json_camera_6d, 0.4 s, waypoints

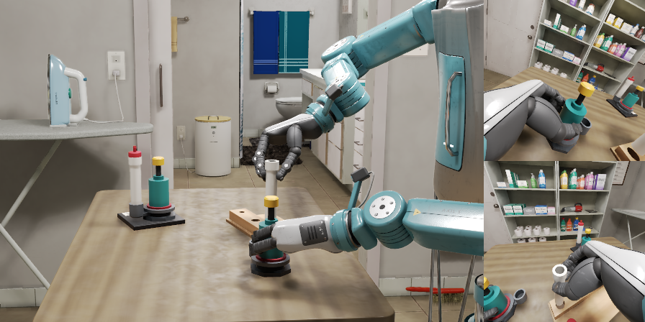R 56 22 1327, -26 87 -42, -92 -9 39, 15, tips 15 29 124, 21 60 125, 4 59 125. L 50 136 1179, -39 28 87, 90 -7 43, 33, tips 22 -21 124, 22 -69 125, 5 -69 125. Base. Camera 1136, 0 -98 -20
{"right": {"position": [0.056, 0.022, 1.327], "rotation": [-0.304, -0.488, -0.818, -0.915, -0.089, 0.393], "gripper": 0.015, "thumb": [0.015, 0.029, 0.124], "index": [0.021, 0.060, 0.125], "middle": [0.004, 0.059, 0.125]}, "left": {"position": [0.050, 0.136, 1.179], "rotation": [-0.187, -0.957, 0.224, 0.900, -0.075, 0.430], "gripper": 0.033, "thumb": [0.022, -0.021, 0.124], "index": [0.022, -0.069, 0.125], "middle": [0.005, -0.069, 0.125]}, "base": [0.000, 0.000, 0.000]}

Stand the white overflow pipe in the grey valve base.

{"right": {"position": [0.051, 0.021, 1.306], "rotation": [-0.311, -0.495, -0.811, -0.912, -0.086, 0.402], "gripper": 0.001, "thumb": [0.016, 0.044, 0.119], "index": [0.020, 0.049, 0.122], "middle": [0.005, 0.054, 0.123]}, "left": {"position": [0.052, 0.145, 1.180], "rotation": [-0.204, -0.951, 0.234, 0.902, -0.090, 0.423], "gripper": 0.019, "thumb": [0.017, -0.045, 0.118], "index": [0.020, -0.055, 0.122], "middle": [0.005, -0.062, 0.123]}, "base": [-0.001, 0.000, 0.000]}
